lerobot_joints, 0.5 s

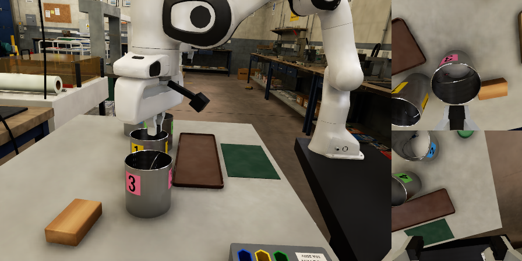R joints -3 18 23 92 -7 71 -149, 680 -170 280, 0 0 -100, -17 -99 0, 80. L joints 12 6 -12 121 2 53 -192, 619 357 188, 0 0 -100, 19 98 0, 0. Camera 455 851 364, 15 -93 -32, -98 -18 6
{"right_j1.pos": -2.8, "right_j2.pos": 17.9, "right_j3.pos": 23.1, "right_j4.pos": 92.0, "right_j5.pos": -7.5, "right_j6.pos": 71.5, "right_j7.pos": -148.7, "right_grip.pos": 100, "left_j1.pos": 12.0, "left_j2.pos": 6.0, "left_j3.pos": -11.9, "left_j4.pos": 120.9, "left_j5.pos": 1.6, "left_j6.pos": 53.1, "left_j7.pos": -191.9, "left_grip.pos": 0}

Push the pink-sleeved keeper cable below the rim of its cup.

{"right_j1.pos": -2.8, "right_j2.pos": 17.9, "right_j3.pos": 23.1, "right_j4.pos": 92.0, "right_j5.pos": -7.5, "right_j6.pos": 71.5, "right_j7.pos": -148.7, "right_grip.pos": 100, "left_j1.pos": 13.1, "left_j2.pos": 9.7, "left_j3.pos": -11.6, "left_j4.pos": 123.2, "left_j5.pos": 2.7, "left_j6.pos": 47.3, "left_j7.pos": -177.8, "left_grip.pos": 0}
